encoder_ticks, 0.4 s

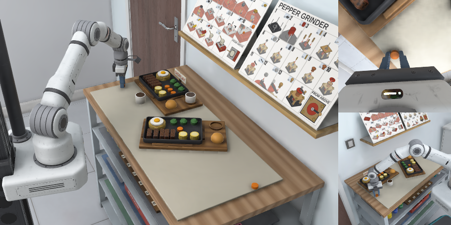R joints -59 55 72 0 54 75, 406 572 877, 0 0 -100, -29 -96 0, 25. Torso joints 519. Base. Camera 180 -1333 1968, 20 81 -55, 97 -24 0
1379,2670,2864,2051,2658,2904,25,519,0,0,2048

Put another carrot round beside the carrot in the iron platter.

1426,2586,2953,2051,2653,2857,21,519,0,0,2048
